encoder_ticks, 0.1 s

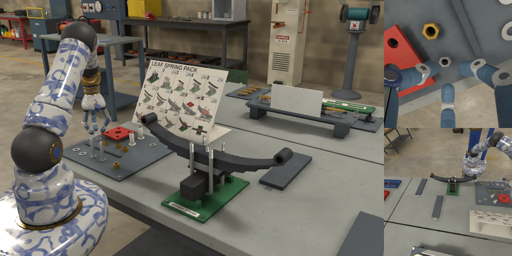R joints -22 44 27 82 -21 60 -69, 476 342 920, -1 0 -100, -53 85 0, 29, tips 0 -22 147, 19 11 146, -19 11 147. Torso joints 528. Base. Camera -307 -749 1441, 73 57 -38, 61 -79 -2
1796,2549,2356,2978,1806,2729,1267,29,0,-22,147,19,11,146,-19,11,147,528,0,0,2048

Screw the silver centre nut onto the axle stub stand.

1793,2551,2352,2980,1804,2724,1274,30,0,-24,147,21,12,147,-21,12,147,528,0,0,2048
